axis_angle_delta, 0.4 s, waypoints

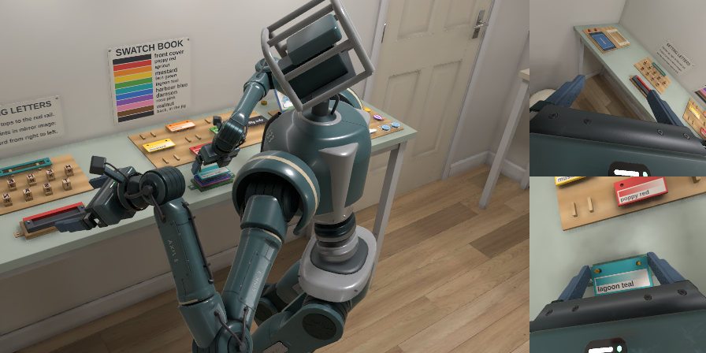R 394 -186 51, 46 -31 -83, -56 -83 0, 99. L 367 429 315, 88 0 -48, 9 -98 17, 110. Base. Camera -222 1080 934, 27 -79 -54, -93 -37 7

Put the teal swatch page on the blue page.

right position: 0.0 0.0 -0.9; gripper: 8.6
base: 0.0 0.0 0.0
